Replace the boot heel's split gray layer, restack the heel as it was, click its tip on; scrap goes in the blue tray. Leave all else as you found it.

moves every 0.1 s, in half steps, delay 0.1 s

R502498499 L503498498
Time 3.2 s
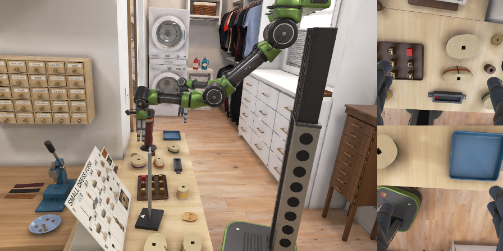C520 R499647700495600500475499597126t500425646i512574647m488574647e574575680 L444634586495600504488496599126t500575645i512426647m488426647e535571555

E510506
E535520
E567537
R504498498 E592551
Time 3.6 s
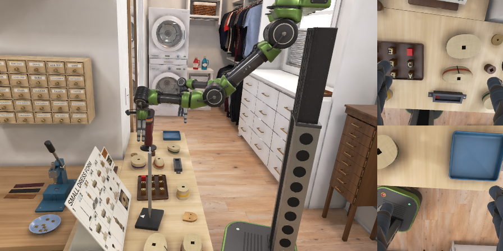C520 R498647700495600500475499597126t500425646i512574647m488574647e574575680 L444634586495600504488496599126t500575645i512426647m488426647e535571555

E599555
E585547
E554530
hold
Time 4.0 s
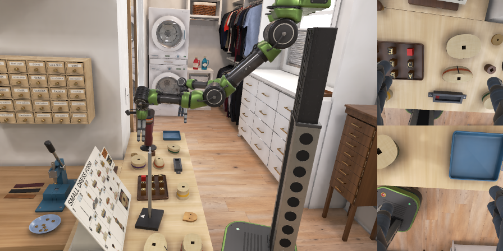C520 R499647700495600500475499597126t500425646i512574647m488574647e574575680 L444634586495600504488496599126t500575645i512426647m488426647e535571555

L502498500
hold
hold
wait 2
R508486490506504516500t500505500i500495500m500495500 L516490500502502514500t500495500i500505500m500505500
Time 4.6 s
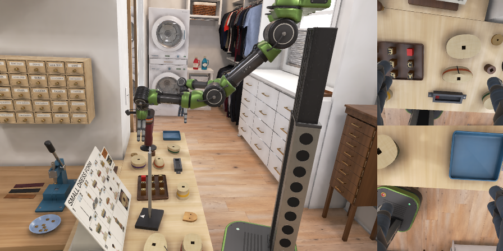C520 R499647700495600500475499597126t500425646i512574647m488574647e574575680 L444634586495600504488496599126t500575645i512426647m488426647e535571555

R514472482510508530500t500512500i500488500m500488500 L532482500506502530500t500488500i500512500m500512500
R520460472512512542500i500489500m500489500 L548476498508504542500t500488500i500512500m500512500
R524450468512514546500t500511499i500490499m500490499 L556470498510504546500t500489500i500511500m500511500
R526446462510518546500t500511499i500490499m500490499 L560466497508508546500t500489500i500511500m500511500
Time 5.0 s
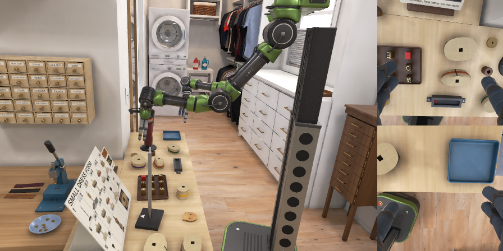C520 R499645698483598504479492598111t500435646i512563647m488563647e584583675 L447632586483598506490492599111t500565646i512437647m488437647e545579554

R524442460506522544500t500511500i500489500m500489500 L564464497506510546500t500489500i500511500m500511500
R524432454498528540500t500512500i500488500m500488500 L578456499504512542500t500489500i500511500m500511500
R526422448492532534500t500508500i500494500m500494500 L592446499502516534500t500489500i500511500m500511500
R530412442482536522500t500512500i500491500m500491500 L606434499496520520500t500497500i500503500m500503500
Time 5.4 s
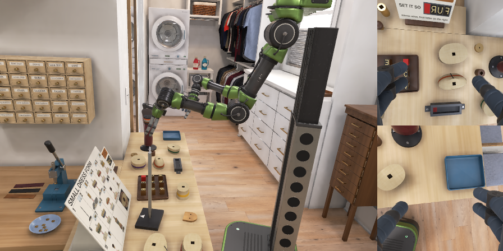C520 R503635692460591512494484599085t500448645i512551647m488551647e601591666 L457626586459590512498486599085t500552646i512449647m488449647e565589551

R531406438476538512500t500503500i500497500m500497500 L612428499492522506500t500482498i500514499m500514499
R531402438472538504500t500503500i500495500m500495500 L612426499492522498500t500499500i500501500m500501500
R531402436472536502500t500516498i500487499m500487499 L608432499492520494500t500481497i500515498m500515498
R527408440476530504500t500501500i500498500m500498500 L596440499494516496500t500504500i500498500m500498500
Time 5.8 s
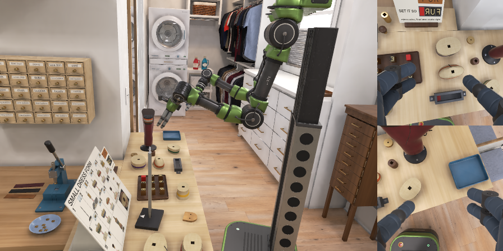C520 R507620683454588511516496599071t500456645i512544647m488544647e612594660 L474615586453587515510489599062t500539645i512460647m488460647e580594549

R526420448482524506500i500501500m500501500 L580450499496512500500
R518446464 L554466500
R512472480 L530482500
hold
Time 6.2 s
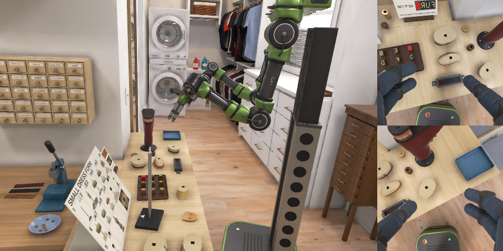C520 R511607674453588509530507595066t500458645i512541646m488541646e616595658 L488607586454588516518492598065t500542645i512459647m488459647e588595548

hold
hold
hold
hold
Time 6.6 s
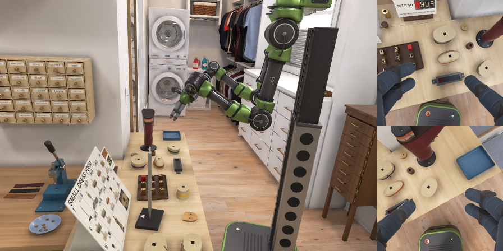C520 R511606673453588508531508595067t500457645i512542646m488542646e616595657 L489606586455588516518492598067t500543645i512458647m488458647e588595548

L504498498
R506496498 L506496498
hold
hold
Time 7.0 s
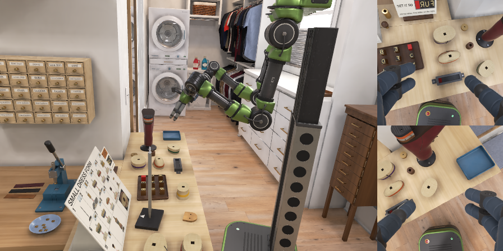C520 R511606673453588508531508595067t500457645i512542646m488542646e616595657 L489606586455588516518492598067t500543645i512458647m488458647e589595548

hold
hold
B504495502
B511485506
B519474511
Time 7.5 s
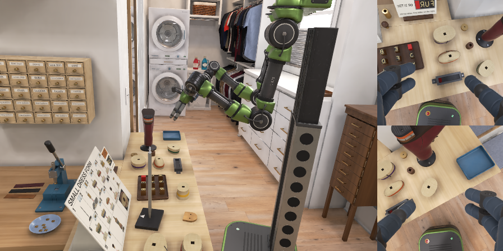C520 R511605673453588508531508595067t500457645i512542646m488542646e615595660 L489605586454588516518491598067t500543645i512458647m488458647e588595551

R498504512498500500500 B526466515
B532458517
B537452520
B539449521
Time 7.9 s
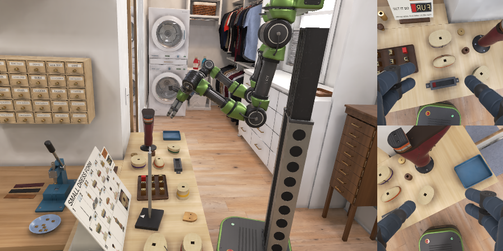C520 R502605683452588506527508596067t500457645i512542646m488542646e607595673 L483605596454588514514491599067t500543645i512458647m488458647e583595563

L502500498 B540449522
B538451521
B536454520
B531459518
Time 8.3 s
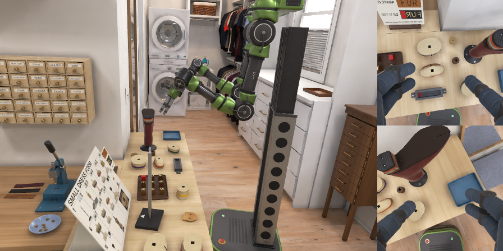C520 R485606701452588503521508597067t500457645i512542646m488542646e591595696 L472606612453588511508492599067t500543645i512458647m488458647e575595585

B525466515
B518476510
B511486506
hold
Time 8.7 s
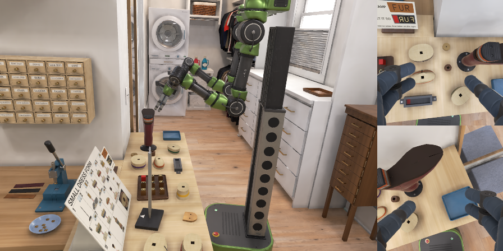C520 R473606712452588500517509598067t500457645i512542646m488542646e580595711 L464606623453588509503492600067t500543645i512458647m488458647e568595599

hold
hold
hold
hold
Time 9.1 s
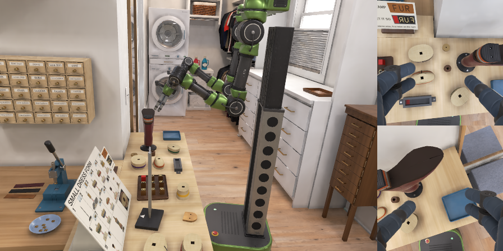C520 R473605711452588501516508598067t500457645i512542646m488542646e579595712 L464605621453588509503491600067t500543645i512458647m488458647e568595600

hold
hold
hold
hold
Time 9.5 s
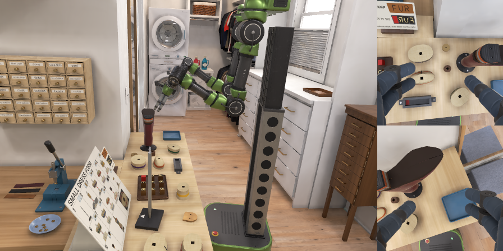C520 R472606712452588501516508598067t500457645i512542646m488542646e578595713 L463606623453588509503492600067t500543645i512458647m488458647e567595601

hold
hold
hold
hold
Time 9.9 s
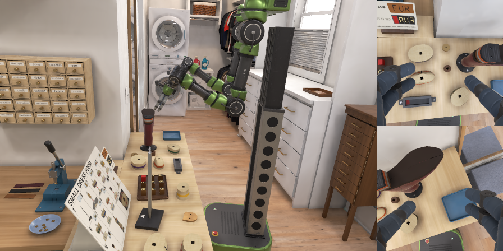C520 R472605712452588501516508598067t500457645i512542646m488542646e578595713 L464606622453588509503492600067t500543645i512458647m488458647e568595601

R502502500 L502502500
R502514500e498514500 L502514500e498514500
R504532499e500532500 L504532499e500532500
R504550499e500548500 L504550499e500548500
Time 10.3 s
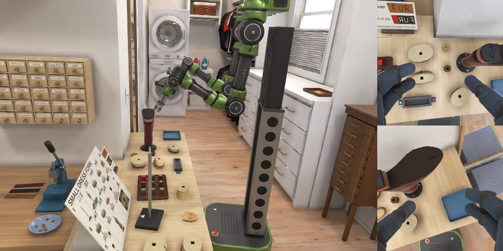C520 R472606712452588501516508598067t500457645i512542646m488542646e578595713 L463606622453588509503492600067t500543645i512458647m488458647e568595601

R502558500e500554500 L502558500e500554500
R502556500e500556500 L502556500e500556500
R502546500e496554501 L502546500e494554499
L502526500
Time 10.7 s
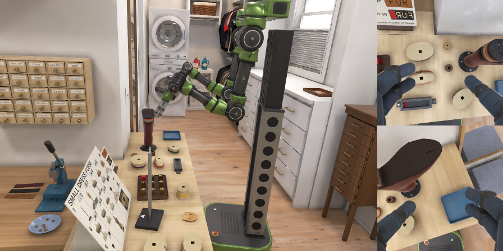C520 R472615712452588501516508598067t500457645i512542646m488542646e579603713 L463615622453588509503492600067t500543645i512458647m488458647e568603601

R502510500
hold
hold
R491500480500498498500
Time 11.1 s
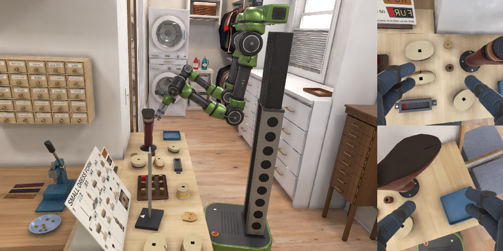C520 R472618712452588501516508598067t500457645i512542646m488542646e578608713 L463618622453588509503492600067t500543645i512458647m488458647e567608601

R478502458501496494500
R460502429501490492500
R447502409499486492500
R437504392499482494500
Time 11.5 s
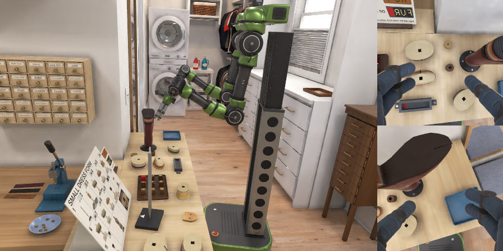C520 R468619705455589500513507599067t500457645i512542646m488542646e575607713 L463618622453588509503492600067t500543645i512458647m488458647e567608601

R433504381499478494500
R429502376499476490500
R429500376503476480500
R434498387506478471500
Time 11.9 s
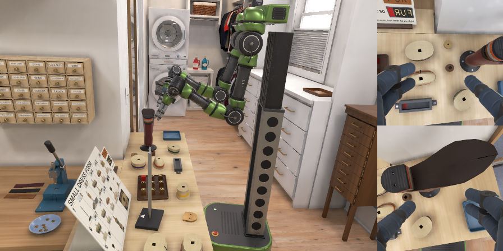C520 R457620686460591494502507600067t500457645i512542646m488542646e561605710 L463618622453588509503492600067t500543645i512458647m488458647e567608601

R440498400510482461500
R450496416511486455500
R456498427511490455500
R468506445510494459500
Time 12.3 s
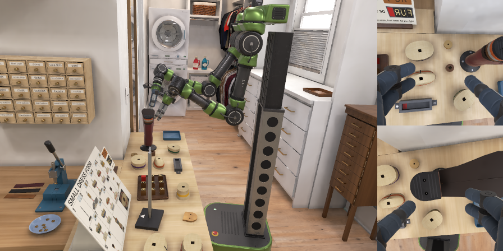C520 R447620669481598496493502600067t500457645i512542646m488542646e540595703 L463619622453588509503492600067t500543645i512458647m488458647e568608601

R478514460509496467500
R489514476505498479500
hold
hold
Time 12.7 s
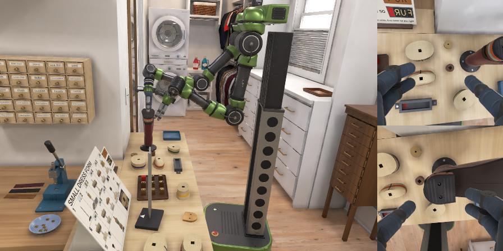C520 R443622663499600501491499600067t500457645i512542646m488542646e526584698 L463619622453588509503492600067t500543645i512458647m488458647e568608601

hold
hold
hold
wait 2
R502500502
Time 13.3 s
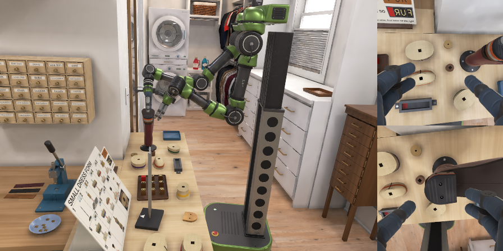C520 R443623663500600501491499600067t500457645i512542646m488542646e525583697 L463619622453588509503492600067t500543645i512458647m488458647e568608601

hold
hold
R502498502
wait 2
R502514500
R500530500
R502548502
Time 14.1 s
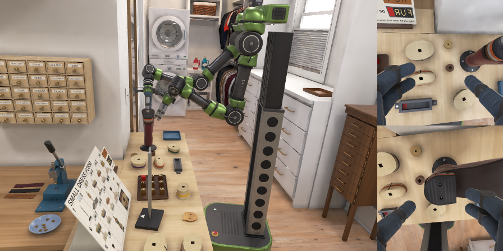C520 R443623663500600501491499600067t500457645i512542646m488542646e525583697 L463619622453588509503492600067t500543645i512458647m488458647e568608601

R502554502500498500500
R502550502
R502538500
R502522500
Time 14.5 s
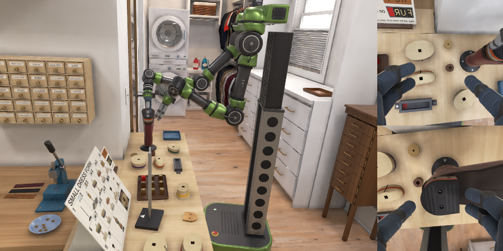C520 R443631663500600501490499600067t500457645i512542646m488542646e525583697 L463619622453588509503492600067t500543645i512458647m488458647e568608601

hold
hold
Rt500504500i500496500m500496500
Rt500512500i500488500m500488500
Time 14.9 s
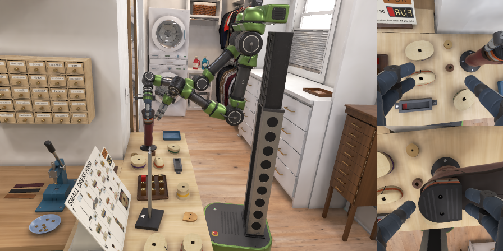C520 R443634663500600501490499599067t500457645i512542646m488542646e526584697 L463619622453588509503492600067t500543645i512458647m488458647e568608601

Rt500512500i500488500m500488500
Rt500504500i500497500m500497500
Rt500519495i500487497m500487497
Rt500535487i500474493m500474493
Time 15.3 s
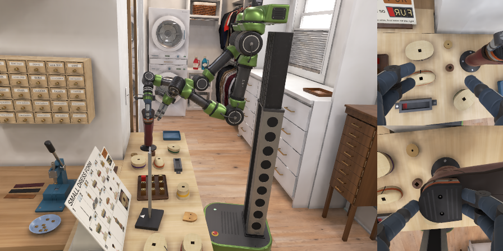C520 R443634663500600501490499599055t500463646i512536647m488536647e526584697 L463619622453588509503492600067t500543645i512458647m488458647e568608601

Rt500542481i500467489m500467489
Rt500540482
Rt500541481i500464488m500464488
hold
Rt500541482
R504498503500500500500
hold
R502494502
R502486502
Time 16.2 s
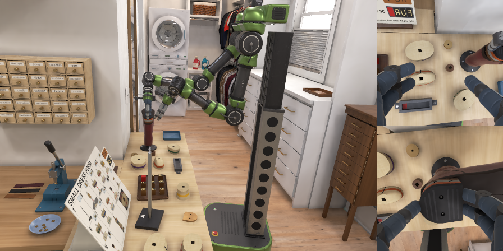C520 R443635663500600501490499600052t500466644i512535646m488535646e526584697 L463619622453588509503492600067t500543645i512458647m488458647e568608601

R502478502
R502470502
R502460502
R504452503
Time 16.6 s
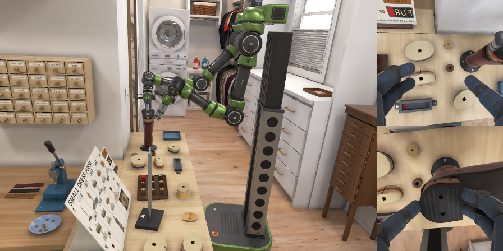C520 R442633663500600501490499600052t500466644i512535646m488535646e526584697 L463619622453588509503492600067t500543645i512458647m488458647e568608601

R506462503
R504466503
R502472500
R500482500
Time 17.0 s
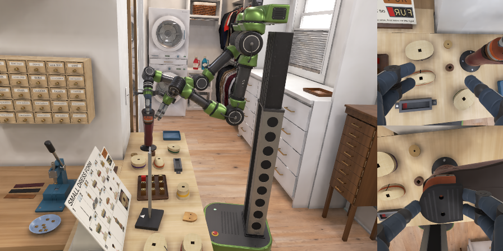C520 R443626663500600501490499600052t500466644i512535646m488535646e525583697 L464619622453588509503492600067t500543645i512458647m488458647e568608601

R502490500
hold
hold
hold
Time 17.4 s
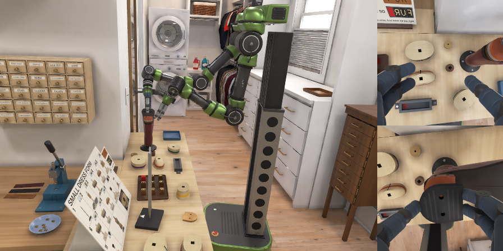C520 R442624663500600501490499600052t500466644i512535646m488535646e525582697 L463619622453588509503492600067t500543645i512458647m488458647e568608601

R508496515496502516500
R512494530491502531500
R516492545488504543500
R518490553487506547500
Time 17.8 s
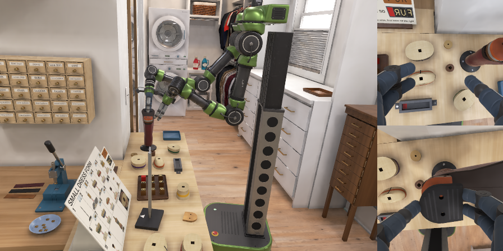C520 R443624665491600498491501600052t500466644i512535646m488535646e528586699 L463619622453588509503491600067t500543645i512458647m488458647e568608601

R520490557487506549500
R521488566487508549500 L501500504
R523486580489512547500 L493504517500500498500
R524482599490516541500 L483508536501498494500
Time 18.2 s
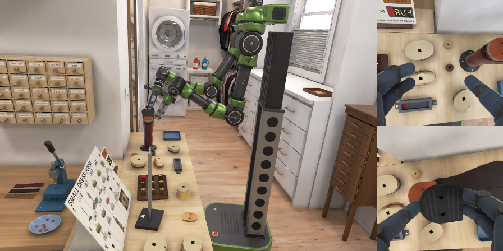C520 R445622675464593492494506600052t500466644i512535646m488535646e544597705 L463619622453588509503492600067t500543645i512458647m488458647e568608601

R528478615494520525500 L471512560503498490500
R528476627498524512500 L460516581505496491500
R527474633502526500500 L451522598507496491500
R527476631505524497500 L446524607510494489500
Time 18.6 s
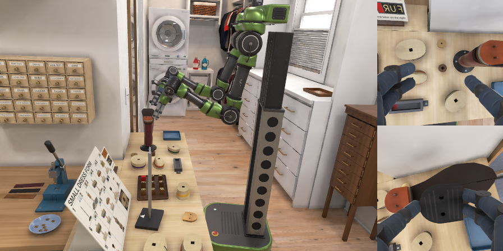C520 R449619693450587494504509599052t500466644i512535646m488535646e557603711 L458621632457590510501490599067t500543645i512458647m488458647e562607602

R525478617504520499500 L445524611507494483500
R522482596504514503500 L448522608502492474500
R517488563501508504500 L454518594495494465500
R509492534501504504500 L460516579492494460500
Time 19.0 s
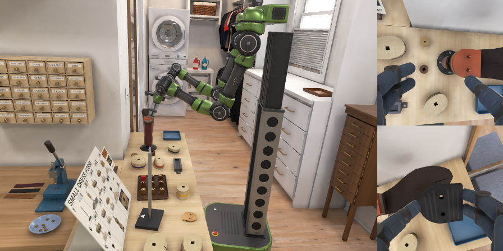C520 R452616712450587501515508599052t500466644i512535646m488535646e560604715 L449626650467594511496487599067t500543645i512458647m488458647e550604607

L466514564488496458500
L472514552486496458500
L480518540485498463500
L486522526488498472500
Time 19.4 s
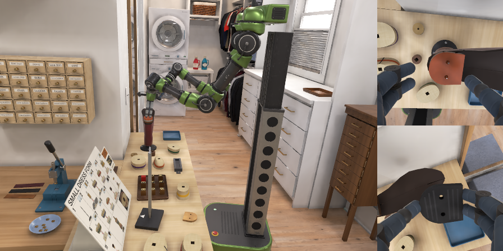C520 R453615715449586501516508599052t500466644i512535646m488535646e561604716 L444629660490599503491496600067t500543645i512458647m488458647e533596615

L496518516492500483500
hold
hold
hold
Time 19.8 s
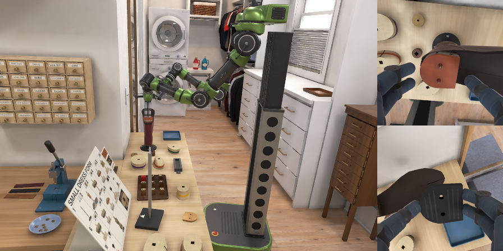C520 R453615715449586501515507599052t500466644i512535646m488535646e562604716 L443632663500600499491501600067t500543645i512458647m488458647e525591619

hold
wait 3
R503498496 L500500498
hold
hold
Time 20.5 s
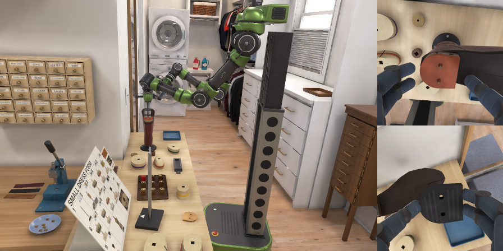C520 R453615715449586501515508599052t500466644i512535646m488535646e561604716 L443632663500600499491501600067t500543645i512458647m488458647e525591619

L500498498
hold
hold
hold
L504510499500498500500
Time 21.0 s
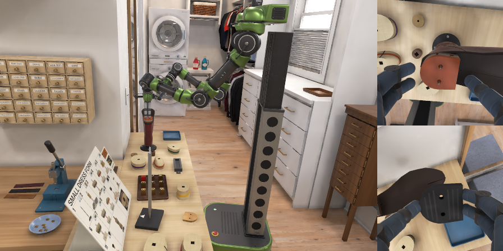C520 R453615714449586501515507599052t500466644i512535646m488535646e562604716 L442632663500600499491501600067t500543645i512458647m488458647e525591619

L507520497
L507526497
L505524497
L502516498
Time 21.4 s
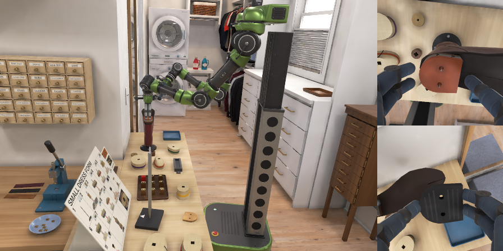C520 R453615714449586501515507599052t500466644i512535646m488535646e562604716 L443635663500600499490501599067t500543645i512458647m488458647e526591618

hold
hold
Lt500496500i500504500m500504500
Rt500540483 Lt500488500i500512500m500512500
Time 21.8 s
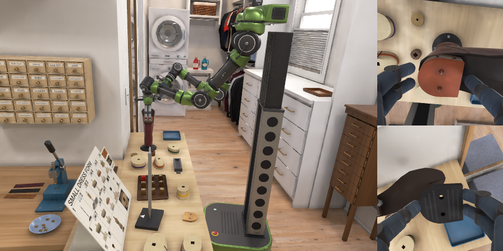C520 R453615714449586501515507599052t500466644i512535646m488535646e562604716 L443637663500600499490501599067t500543645i512458647m488458647e526591618

Lt500488500i500512500m500512500
Lt500499500i500501500m500501500
Lt500497499i500501499m500502499
Lt500493499i500504499m500504499
Lt500491498i500506499m500506499
Lt500491498i500507499m500507499
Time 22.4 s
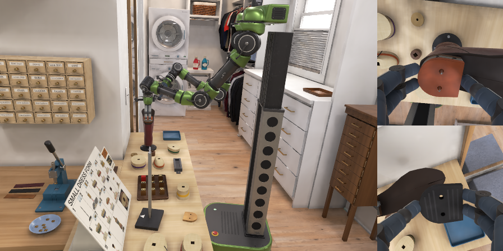C520 R453615714449586501515507599052t500466644i512535646m488535646e562604716 L443637663500600499490501599054t500536645i512465646m488465646e526591618

Lt500491499i500508499m500508499
hold
hold
L502486498
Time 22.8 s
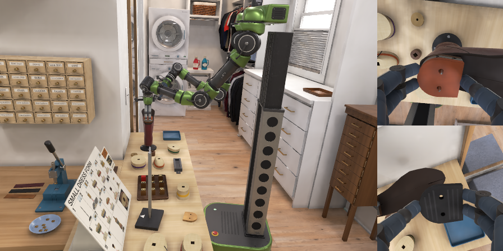C520 R453615714449586501515507599052t500466644i512535646m488535646e562604716 L443637663500600499490501599052t500535645i512465646m488465646e526591618

L502474498
L502460498
L504456501
L516454504505500507500
